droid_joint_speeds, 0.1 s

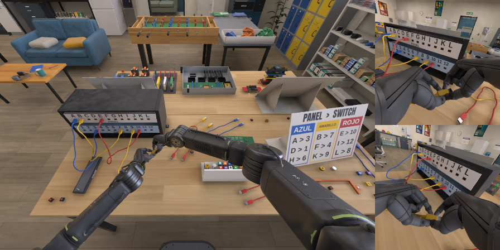R joints 56 5 -85 64 62 -33 35, 517 155 127, -25 37 -90, 83 55 0, 3, tips 12 29 104, 13 51 104, 6 38 53, -8 36 47, -19 36 43. L joints -1 32 -32 107 -19 -44 118, 505 169 125, 54 -54 -65, -71 -70 0, 4, tips 12 -27 104, 13 -50 106, 6 -37 56, -8 -34 51, -17 -34 46. Torso joints 923. Base. Head 0 48. Camera 133 1 741, 67 0 -75, 0 -100 0

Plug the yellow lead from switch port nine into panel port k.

[0.00, 0.00, 0.00, 0.00, 0.00, 0.00, 0.00, 1.00, -0.009, -0.071, 0.031, -0.010, 0.070, 0.029, 0.000, 0.000, 0.000, 0.000, 0.000, 0.000, 0.000, 0.000, 0.000, 0.00, 0.00, 0.00, 0.00, 0.00, 0.00, 0.00, 1.00, 0.000, 0.000, 0.000, 0.000, 0.000, 0.000, 0.000, 0.000, 0.000, -0.009, -0.010, -0.012, 0.000, 0.000, 0.000, 0.000, 0.000, 0.000, 0.00, 0.00, 0.00]
